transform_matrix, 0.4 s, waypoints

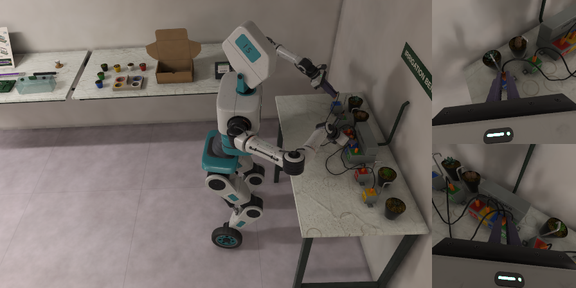R 614 -67 122, 66 39 -64, 55 -83 7, 12. L 564 313 130, 72 -12 -69, -26 -96 -11, 12. Base. Camera 171 -1424 1426, -13 70 -71, 99 13 -6
right matrix: 0.505 0.552 0.663 0.614 0.400 -0.831 0.387 -0.067 0.765 0.070 -0.641 0.122; gripper: 0.012
left matrix: 0.649 -0.259 0.716 0.564 -0.255 -0.960 -0.116 0.313 0.717 -0.108 -0.689 0.130; gripper: 0.012
base: 0.000 0.000 0.000

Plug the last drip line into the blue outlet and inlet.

right matrix: 0.470 0.492 0.733 0.628 0.270 -0.871 0.411 -0.037 0.840 0.004 -0.542 0.119; gripper: 0.000
left matrix: 0.565 -0.137 0.813 0.579 -0.080 -0.991 -0.111 0.313 0.821 -0.002 -0.571 0.120; gripper: 0.000
